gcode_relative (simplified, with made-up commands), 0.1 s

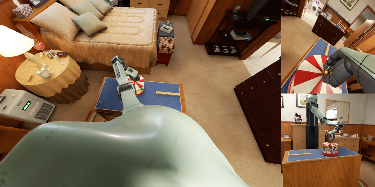R 600 297 951, 1 -6 -100, 14 -99 6, 21, tips 19 34 149, 31 72 150, 8 76 149, -13 52 68. Base. Head 21 62. Camera 69 24 1726, 45 17 -88, 37 -93 0

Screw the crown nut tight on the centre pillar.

G91 G1 X0.5 Y0.3 Z0.1 A0.0 B0.2 C6.9 S24.8
M100 (thumb) 0.3 -2.9 0.1
M100 (index) 0.0 2.3 0.0
M100 (middle) 0.0 2.1 0.2
